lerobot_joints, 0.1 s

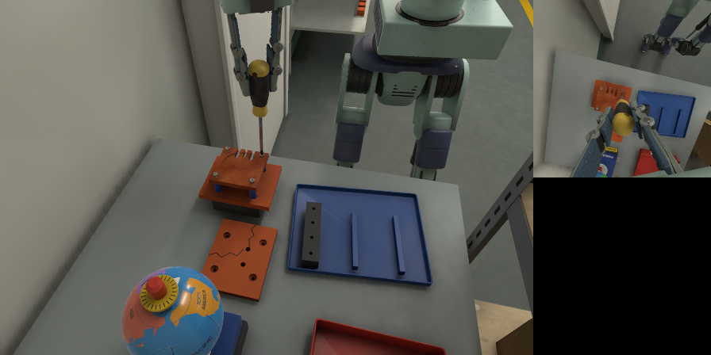R joints 51 25 13 94 -7 61 121, 410 -337 266, 0 0 -100, -39 92 -1, 32. Torso joints 396. Base. Camera 902 -241 589, -65 -12 -75, -14 99 -3
{"j1.pos": 51.4, "j2.pos": 25.5, "j3.pos": 13.1, "j4.pos": 93.5, "j5.pos": -6.5, "j6.pos": 61.5, "j7.pos": 120.7, "grip.pos": 23, "t1.pos": 396.3, "forward.pos": 0.0, "left.pos": 0.0, "turn_left.pos": 0.0}

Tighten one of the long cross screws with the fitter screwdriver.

{"j1.pos": 46.4, "j2.pos": 25.0, "j3.pos": 6.7, "j4.pos": 94.1, "j5.pos": -3.6, "j6.pos": 60.5, "j7.pos": 144.9, "grip.pos": 17, "t1.pos": 396.1, "forward.pos": -0.1, "left.pos": 0.0, "turn_left.pos": 0.0}
